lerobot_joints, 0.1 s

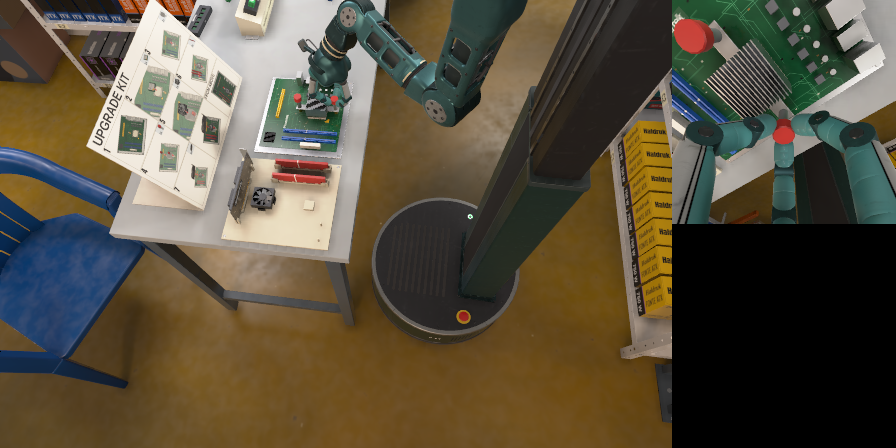R joints 36 -1 109 34 -87 124, 372 -139 63, -1 1 -100, -91 -41 1, 15, tips 0 -17 151, 14 8 151, -13 7 151. Torso joints 823. Base. Camera 158 593 968, 15 -39 -91, -98 -18 -9
{"j1.pos": 36.4, "j2.pos": -1.4, "j3.pos": 108.9, "j4.pos": 34.0, "j5.pos": -86.8, "j6.pos": 123.9, "grip.pos": 10, "thumb_x.pos": 0.0, "thumb_y.pos": -16.7, "thumb_z.pos": 150.6, "index_x.pos": 14.1, "index_y.pos": 8.1, "index_z.pos": 151.2, "middle_x.pos": -12.6, "middle_y.pos": 7.3, "middle_z.pos": 151.1, "t1.pos": 822.9, "forward.pos": 0.0, "left.pos": 0.0, "turn_left.pos": 0.0}

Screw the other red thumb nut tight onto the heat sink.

{"j1.pos": 31.5, "j2.pos": -5.4, "j3.pos": 113.2, "j4.pos": 18.9, "j5.pos": -73.0, "j6.pos": 151.1, "grip.pos": 0, "thumb_x.pos": 0.0, "thumb_y.pos": -14.2, "thumb_z.pos": 149.6, "index_x.pos": 9.5, "index_y.pos": 5.6, "index_z.pos": 148.7, "middle_x.pos": -8.1, "middle_y.pos": 4.8, "middle_z.pos": 148.7, "t1.pos": 823.0, "forward.pos": 0.0, "left.pos": 0.0, "turn_left.pos": 0.0}
